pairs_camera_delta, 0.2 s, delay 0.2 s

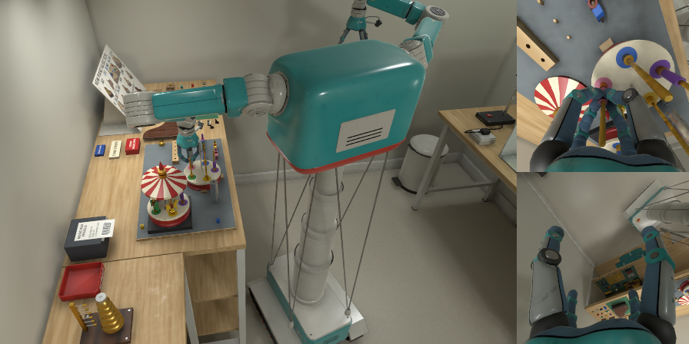R 404 -545 1615, -2 76 65, -91 26 -33, 126, tips 0 -73 123, 72 0 123, 0 72 123, -72 0 123. L -265 -49 1455, -3 77 64, 95 -19 26, 7, tips 0 10 123, 9 0 123, 0 -11 123, -11 0 122. Base. Camera 1010, 2 -76 -65

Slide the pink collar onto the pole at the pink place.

R: position x=+0 y=+0 z=+0 middle middle_x=+0 middle_y=+0 middle_z=+0 ring ring_x=+0 ring_y=+0 ring_z=+0 | L: position x=+0 y=+0 z=+0 grip=-7 thumb thumb_x=+0 thumb_y=-3 thumb_z=-2 index index_x=-4 index_y=+1 index_z=-2 middle middle_x=+0 middle_y=+4 middle_z=-2 ring ring_x=+4 ring_y=+1 ring_z=-2 | base forward=+0 left=+0 turn_left=+0.0
